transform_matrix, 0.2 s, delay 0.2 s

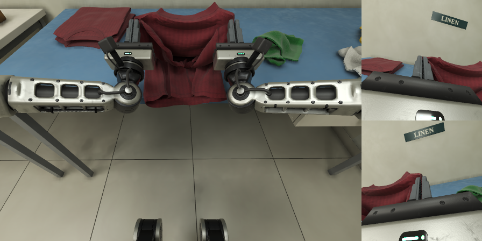R 581 -139 968, 93 0 38, 0 -100 0, 4. L 582 124 968, 93 0 37, 0 -100 0, 2. Base. Head 0 52. Camera 115 0 1155, 62 0 -79, 0 -100 0
right matrix: -0.375 0.005 0.927 0.581 -0.002 -1.000 0.004 -0.139 0.927 0.000 0.375 0.968; gripper: 0.004
left matrix: -0.372 -0.002 0.928 0.582 -0.001 -1.000 -0.003 0.124 0.928 -0.002 0.372 0.968; gripper: 0.002
base: 0.000 0.000 0.000
head: 0.001 0.906

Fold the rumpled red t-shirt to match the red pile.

right matrix: -0.499 -0.010 0.866 0.543 0.004 -1.000 -0.010 -0.142 0.867 -0.001 0.499 0.935; gripper: 0.002
left matrix: -0.500 -0.008 0.866 0.545 0.002 -1.000 -0.008 0.120 0.866 -0.002 0.500 0.935
